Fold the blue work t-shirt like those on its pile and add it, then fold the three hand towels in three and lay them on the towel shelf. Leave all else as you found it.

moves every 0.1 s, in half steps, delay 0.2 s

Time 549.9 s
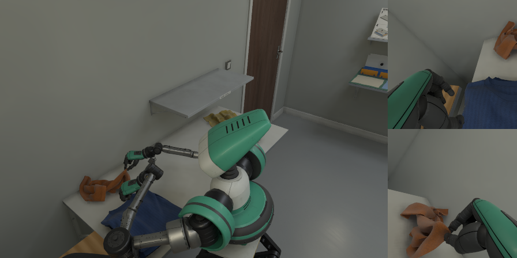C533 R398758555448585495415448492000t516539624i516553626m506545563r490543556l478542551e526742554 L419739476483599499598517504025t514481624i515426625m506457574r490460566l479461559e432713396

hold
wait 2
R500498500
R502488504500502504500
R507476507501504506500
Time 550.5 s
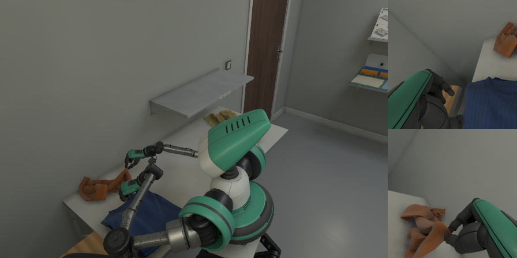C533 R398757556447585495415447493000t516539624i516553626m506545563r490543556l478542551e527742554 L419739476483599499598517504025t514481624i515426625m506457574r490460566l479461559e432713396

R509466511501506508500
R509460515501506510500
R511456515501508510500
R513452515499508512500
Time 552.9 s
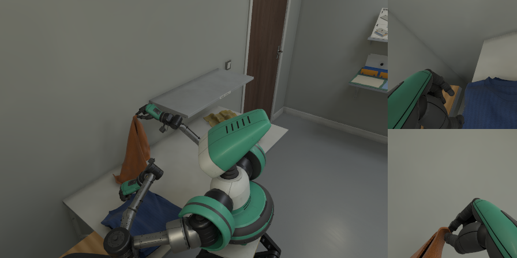C533 R420682579415541532462409514000t516540624i517553626m506545563r490543556l478542551e532744554 L419739476483599499598517504025t514481624i515426625m506457574r490460566l479461559e432713396

R531432513505512514500
R533434511505512512500
R533438509505510510500
R535440507505510510500
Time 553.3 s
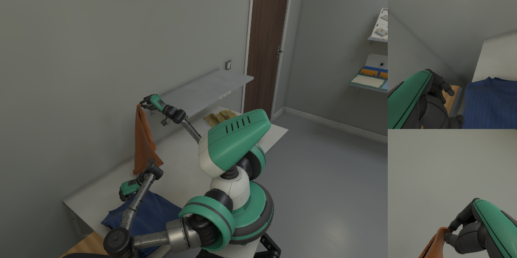C533 R427667582414530541473405513000t516540624i517553626m506545563r490543556l478542551e528742554 L419739476483599499598517504025t514481624i515426625m506457574r490460566l479461559e432713396

R535444505505510510500
R534448503505510508500
R532452503505508508500
R532454503505508508500
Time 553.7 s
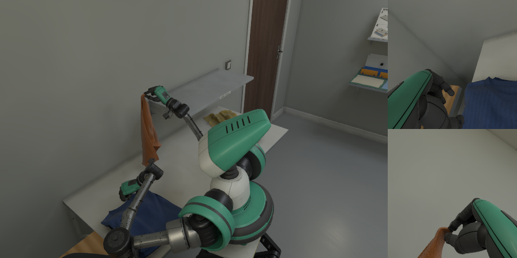C533 R435653584416522549481402511000t516540624i517553626m506545563r490543556l478542551e525738555 L419739476483599499598517504025t514481624i515426625m506457574r490460566l479461559e432713396

R530460501505508506500
R528462500505506506500
R524468500503504506500
R520474500502504504500
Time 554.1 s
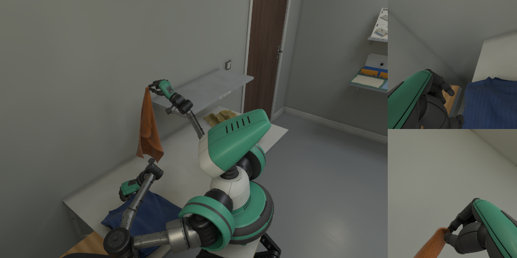C533 R440645585418517554486401509000t516540624i517553626m506545563r490543556l478542551e524736556 L419739476483599499598517504025t514481624i515426625m506457574r490460566l479461559e432713396

R512484501
R506492499500502502500
hold
hold
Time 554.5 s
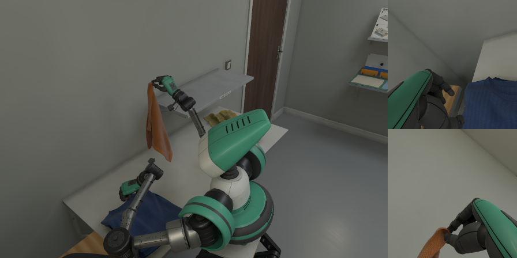C533 R445640585419514556488401508000t516540624i517553626m506545563r490543556l478542551e523734558 L419739476483599499598517504025t514481624i515426625m506457574r490460566l479461559e432713396

hold
R500500500
hold
hold
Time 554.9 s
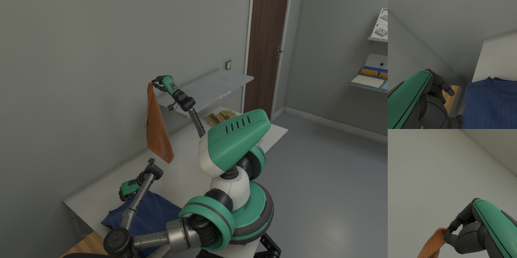C533 R445640585419514557489401508000t516540624i517553626m506545563r490543556l478542551e523734557 L419739476483599499598517504025t514481624i515426625m506457574r490460566l479461559e432713396

hold
hold
hold
hold
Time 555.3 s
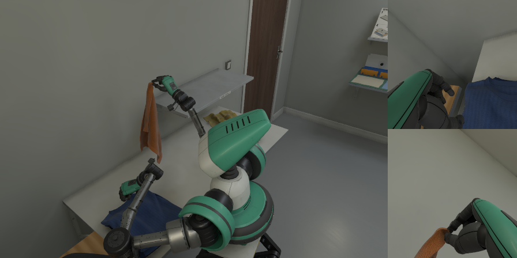C533 R445640585419514557489401508000t516540624i517553626m506545563r490543556l478542551e523734557 L419739476483599499598517504025t514481624i515426625m506457574r490460566l479461559e432713396

hold
hold
hold
hold
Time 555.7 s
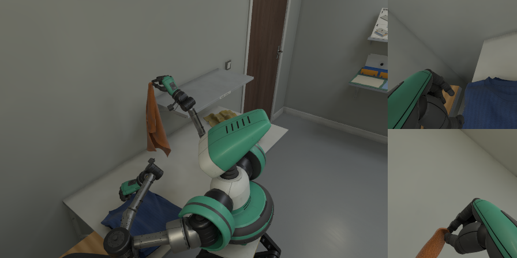C533 R445640585419514557489401508000t516540624i517553626m506545563r490543556l478542551e523734557 L419739476483599499598517504025t514481624i515426625m506457574r490460566l479461559e432713396

hold
hold
hold
hold
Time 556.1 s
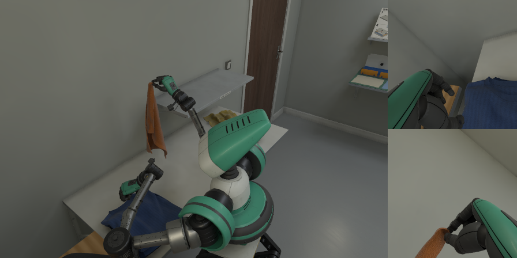C533 R445640585419514557489401508000t516540624i517553626m506545563r490543556l478542551e523734557 L419739476483599499598517504025t514481624i515426625m506457574r490460566l479461559e432713396

hold
hold
hold
hold
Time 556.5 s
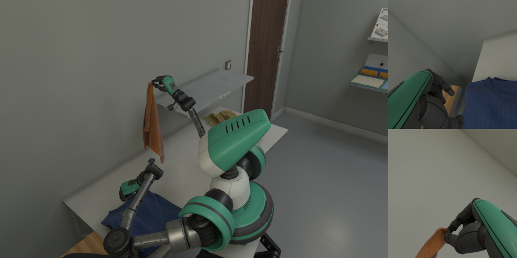C533 R445640585419514557489401508000t516540624i517553626m506545563r490543556l478542551e523734557 L419739476483599499598517504025t514481624i515426625m506457574r490460566l479461559e432713396

hold
hold
hold
hold
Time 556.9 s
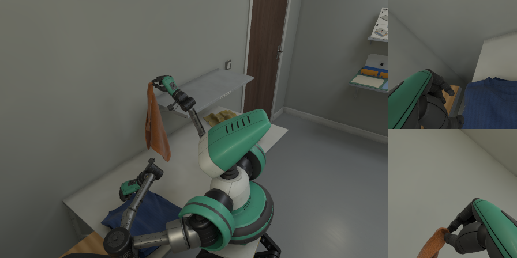C533 R445640585419514557489401508000t516540624i517553626m506545563r490543556l478542551e523734557 L419739476483599499598517504025t514481624i515426625m506457574r490460566l479461559e432713396

hold
hold
hold
hold
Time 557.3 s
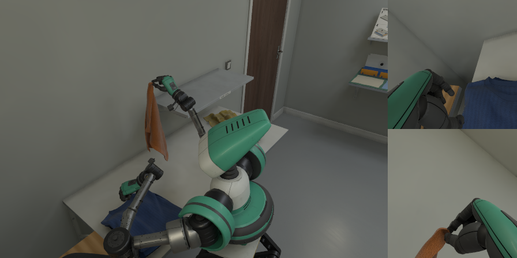C533 R445640585419514557489401508000t516540624i517553626m506545563r490543556l478542551e523734557 L419739476483599499598517504025t514481624i515426625m506457574r490460566l479461559e432713396

hold
hold
hold
hold
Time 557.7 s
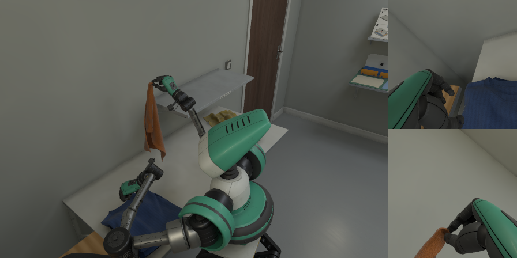C533 R445640585419514557489401508000t516540624i517553626m506545563r490543556l478542551e523734557 L419739476483599499598517504025t514481624i515426625m506457574r490460566l479461559e432713396

hold
hold
hold
hold
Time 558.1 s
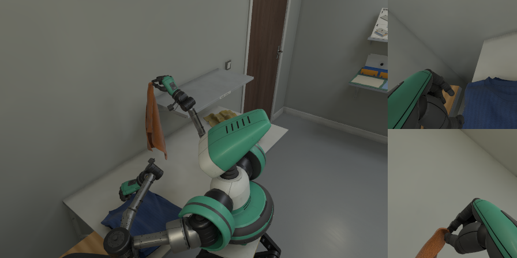C533 R445640585419514557489401508000t516540624i517553626m506545563r490543556l478542551e523734557 L419739476483599499598517504025t514481624i515426625m506457574r490460566l479461559e432713396

hold
hold
hold
hold
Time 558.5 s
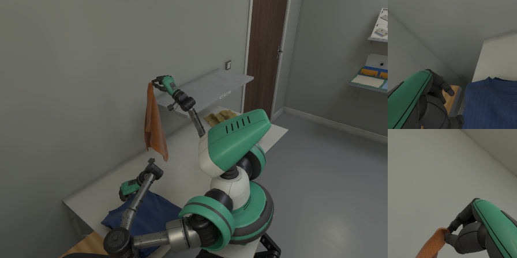C533 R445640585419514557489401508000t516540624i517553626m506545563r490543556l478542551e523734557 L419739476483599499598517504025t514481624i515426625m506457574r490460566l479461559e432713396

hold
hold
hold
hold
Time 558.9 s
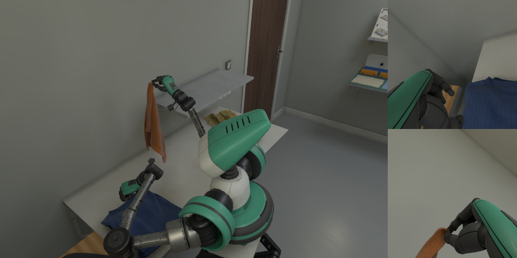C533 R445640585419514557489401508000t516540624i517553626m506545563r490543556l478542551e523734557 L419739476483599499598517504025t514481624i515426625m506457574r490460566l479461559e432713396

hold
hold
hold
hold
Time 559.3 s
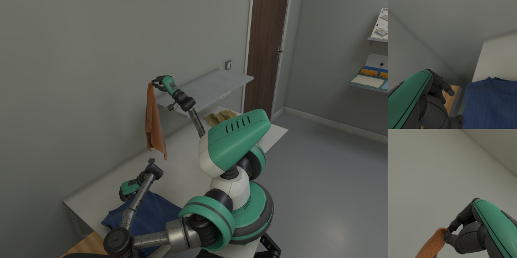C533 R445640585419514557489401508000t516540624i517553626m506545563r490543556l478542551e523734557 L419739476483599499598517504025t514481624i515426625m506457574r490460566l479461559e432713396

hold
hold
hold
hold
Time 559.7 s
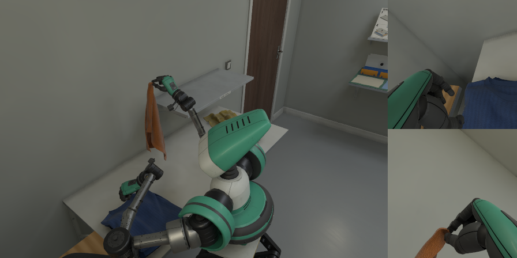C533 R445640585419514557489401508000t516540624i517553626m506545563r490543556l478542551e523734557 L419739476483599499598517504025t514481624i515426625m506457574r490460566l479461559e432713396

hold
hold
hold
hold
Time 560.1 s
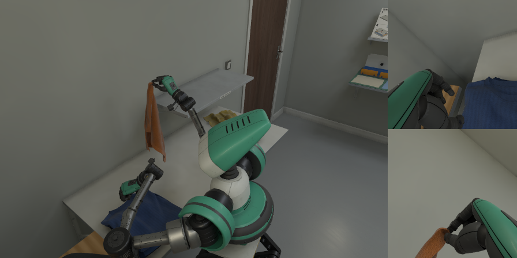C533 R445640585419514557489401508000t516540624i517553626m506545563r490543556l478542551e523734557 L419739476483599499598517504025t514481624i515426625m506457574r490460566l479461559e432713396

hold
hold
hold
hold
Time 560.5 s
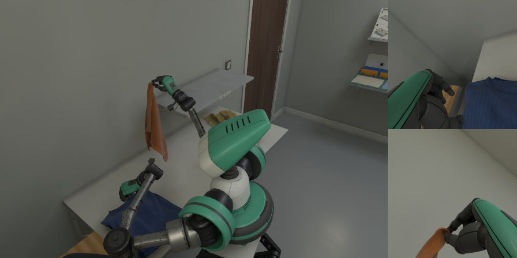C533 R445640585419514557489401508000t516540624i517553626m506545563r490543556l478542551e523734557 L419739476483599499598517504025t514481624i515426625m506457574r490460566l479461559e432713396

hold
hold
hold
hold
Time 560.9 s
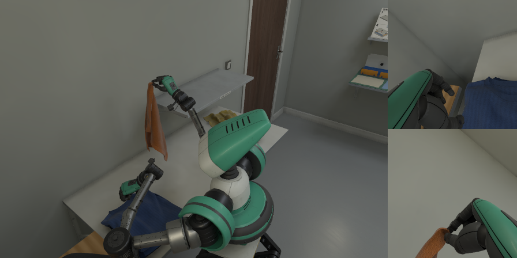C533 R445640585419514557489401508000t516540624i517553626m506545563r490543556l478542551e523734557 L419739476483599499598517504025t514481624i515426625m506457574r490460566l479461559e432713396

hold
hold
hold
hold
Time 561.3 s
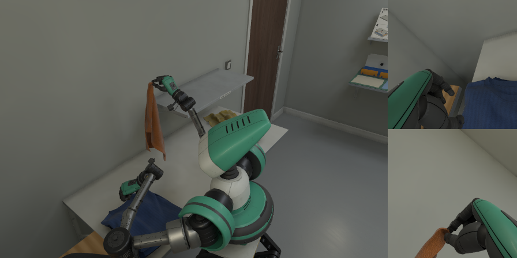C533 R445640585419514557489401508000t516540624i517553626m506545563r490543556l478542551e523734557 L419739476483599499598517504025t514481624i515426625m506457574r490460566l479461559e432713396

hold
hold
hold
hold
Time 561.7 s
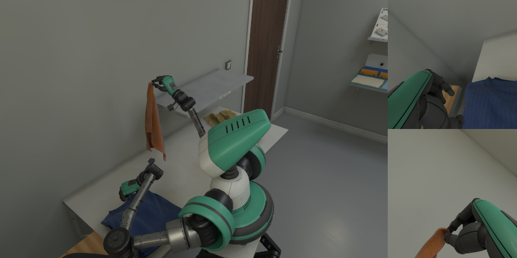C533 R445640585419514557489401508000t516540624i517553626m506545563r490543556l478542551e523734557 L419739476483599499598517504025t514481624i515426625m506457574r490460566l479461559e432713396

hold
hold
hold
hold
